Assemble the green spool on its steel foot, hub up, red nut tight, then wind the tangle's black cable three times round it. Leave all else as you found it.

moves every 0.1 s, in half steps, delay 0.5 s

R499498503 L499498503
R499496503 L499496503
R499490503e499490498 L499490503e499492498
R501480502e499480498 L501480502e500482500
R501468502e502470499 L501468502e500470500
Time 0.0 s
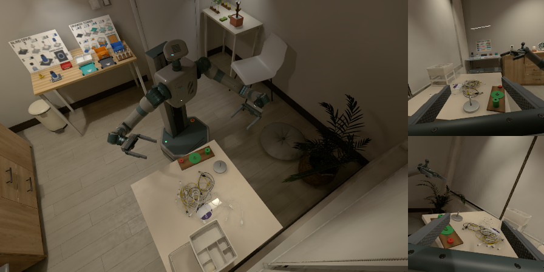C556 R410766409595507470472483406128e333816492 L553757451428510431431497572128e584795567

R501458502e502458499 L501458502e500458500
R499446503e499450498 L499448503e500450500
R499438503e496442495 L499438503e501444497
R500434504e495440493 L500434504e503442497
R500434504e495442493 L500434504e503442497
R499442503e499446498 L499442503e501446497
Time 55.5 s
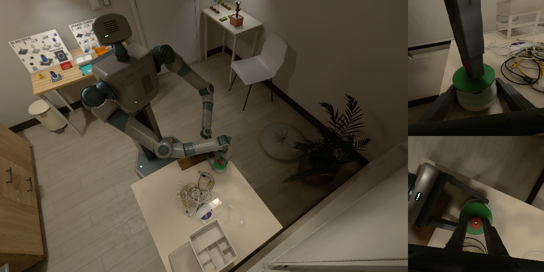C556 R522805401500600500584500445037e438727387 L522819399537544418409500459098e499757533

R496498500500356500500
R497496499500356500500e510476494
R497498499500356500500
R497498499500356500500
R496498500500356500500
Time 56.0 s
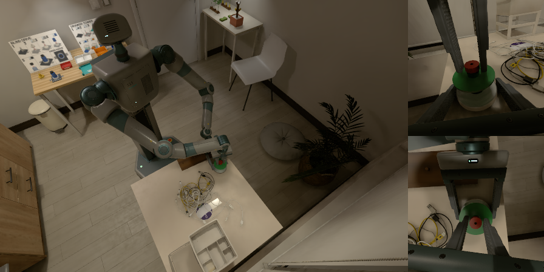C556 R522805402500600500590500543037e439723384 L522819399537544418409500459098e499757533

R498496501500356500500e512480498
R496498501500356500500
R498496501500356500500
R498496501500356500500
R496498500500356500500e511482502
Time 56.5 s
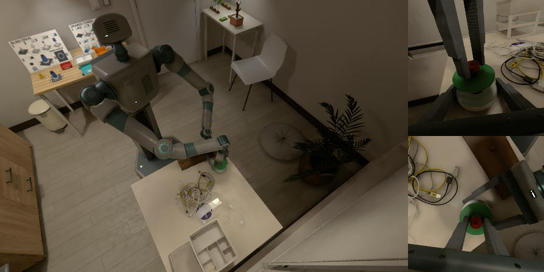C556 R522805401500600500509500600037e440719382 L522819399537544418409500459098e499757533

R496498500500356500500
R497496499500356500500
R498496501500356500500
R496498501500356500500
R496498501500354500500e508488503
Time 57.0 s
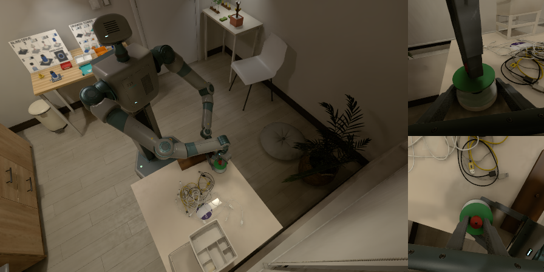C556 R522805401500600500419500559037e441716381 L522819399537544418409500459098e499757533

R496498500500354500500
R497496499500356500500
R497498499500364500500
R498498501502402499500
R498498501502446499500
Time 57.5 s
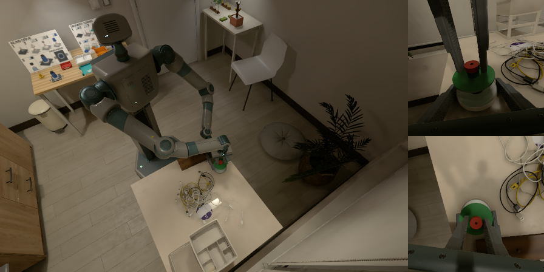C556 R521805402499600500408499461037e442713381 L522819399537544418409500459098e499757533

hold
R496496500500494500463
R496498500
hold
hold
